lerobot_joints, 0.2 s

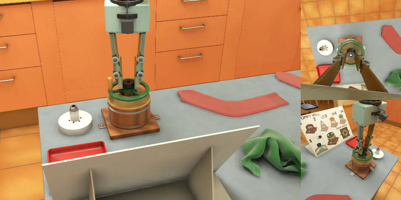R joints -27 50 79 0 52 40, 851 420 158, 0 1 -100, -23 -97 0, 34. Torso joints 156. Camera -110 643 706, 81 -25 -53, -29 -96 1
{"j1.pos": -27.0, "j2.pos": 49.6, "j3.pos": 78.5, "j4.pos": 0.4, "j5.pos": 51.9, "j6.pos": 39.9, "grip.pos": 19, "t1.pos": 155.7}

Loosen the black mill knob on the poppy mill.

{"j1.pos": -27.0, "j2.pos": 49.4, "j3.pos": 78.8, "j4.pos": 0.2, "j5.pos": 51.4, "j6.pos": 20.0, "grip.pos": 13, "t1.pos": 155.8}
